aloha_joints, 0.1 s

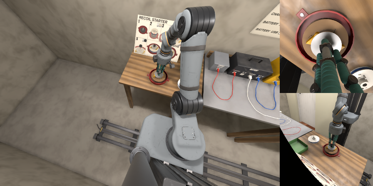R joints -14 -10 34 112 -10 40 -78, 530 186 880, 0 0 -100, 100 4 0, 26. Torso joints 750. Base. Camera -1 187 1562, 41 13 -90, 29 -96 0
[-0.252, -0.178, 0.587, 1.952, -0.177, 0.699, -1.360, 0.20, 0.750, 0.000, 0.000, 0.000]

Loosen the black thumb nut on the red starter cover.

[-0.247, -0.187, 0.583, 1.947, -0.182, 0.711, -1.819, 0.00, 0.749, 0.000, 0.000, 0.000]
